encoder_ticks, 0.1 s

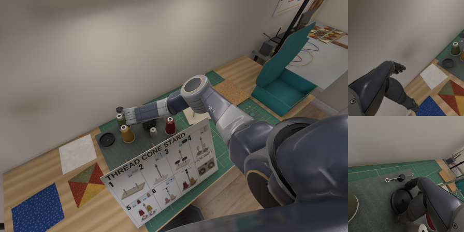R joints -1 68 -117 48 51 -68 118, 588 -81 25, 0 0 -100, 71 -71 0, 88, tips 15 -4 124, 24 99 126, 6 99 125, -10 40 66, -21 39 60. L joints 80 70 -55 109 68 -93 14, 443 381 370, 0 0 -100, -100 0 0, 96, tips 15 12 123, 21 -106 124, 4 -106 125, -13 -107 122, -28 -104 102. Torso joints 744. Base. Head -23 54. Camera 101 -26 735, 54 -23 -81, -39 -92 0
2041,2825,718,2593,2623,1275,3390,88,15,-4,124,24,99,126,6,99,125,-10,40,66,-21,39,60,2958,2840,1424,3285,2818,991,2209,96,15,12,123,21,-106,124,4,-106,125,-13,-107,122,-28,-104,102,744,0,0,2048,1788,2666

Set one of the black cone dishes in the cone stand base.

2042,2823,717,2591,2621,1276,3392,81,15,0,124,24,95,126,6,94,125,-10,40,65,-21,39,60,2958,2840,1424,3285,2818,991,2210,96,15,12,123,21,-106,124,4,-106,125,-13,-107,122,-28,-104,102,744,0,0,2048,1790,2665
